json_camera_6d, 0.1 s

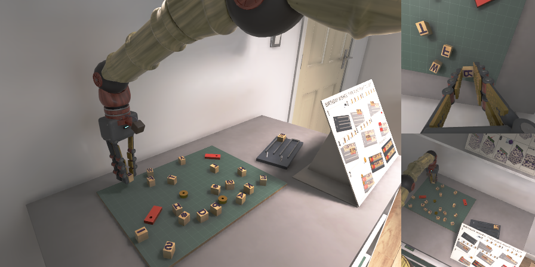R -214 114 701, 1 91 41, -58 34 -74, 24. Base. Camera 445, -1 -91 -40
{"arm": {"position": [-0.214, 0.114, 0.701], "rotation": [0.815, 0.232, -0.532, -0.580, 0.340, -0.740], "gripper": 0.024}, "base": [0.000, 0.000, 0.000]}

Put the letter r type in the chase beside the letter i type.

{"arm": {"position": [-0.197, 0.094, 0.702], "rotation": [0.842, 0.214, -0.495, -0.539, 0.352, -0.765], "gripper": 0.020}, "base": [0.000, 0.000, 0.000]}
